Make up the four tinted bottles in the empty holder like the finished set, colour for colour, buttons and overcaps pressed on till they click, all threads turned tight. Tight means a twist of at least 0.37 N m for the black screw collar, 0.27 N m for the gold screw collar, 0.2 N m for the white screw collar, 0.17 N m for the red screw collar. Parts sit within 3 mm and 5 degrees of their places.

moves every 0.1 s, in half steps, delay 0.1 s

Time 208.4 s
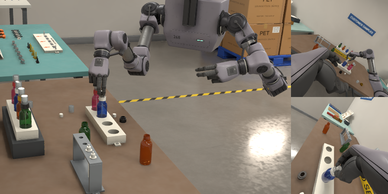C521 R465666692501600499494499400010t515535623i522561625m505559624r488543555l472541551e499661774 L567639695427534560563500577062t515492624i524414626m505415625r489460566l473463559e656666745

Rt500492501i501507500m500509501r500497506l501498505
Rt500495501i500504500m500509501r500497507l501497505
Ri500499500r500498506l500498506
Rm500499500r500500505
Rm500496500
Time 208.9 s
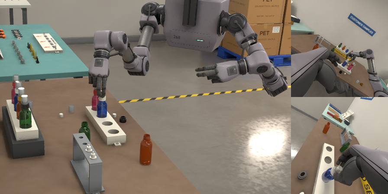C521 R465667692501600499494499400026t515528624i522567625m505569625r489540562l473538557e499661774 L567639695427534560563500577062t515492624i524414626m505415625r489460566l473463559e656666745

Rl500500501
R500498500r500500501
R500488500
R496478502t500497500i500503500m500503500
R483466506500502500500t500494500i501506500m500506500
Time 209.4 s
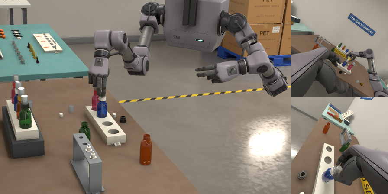C521 R465666692501600499494499400023t515528624i522566625m505566625r489540566l473537559e499661774 L567639695427534560563500577062t515492624i524414626m505415625r489460566l473463559e656666745

R465460514500504500500t500493500i501507500m500507500
R437470526500508500500
R418486536500510500500
R405502540500512500500
R402514541500512500500
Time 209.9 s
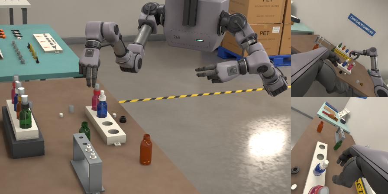C521 R452658697500600499489499401037t515521624i523573625m505573625r489540566l473537559e489658775 L567639695427534560563500577062t515492624i524414626m505415625r489460566l473463559e656666745

R401524542500512500500
R401530542500512500500
R405532540501512501500
R405536540501512501500
R409540539500512500500
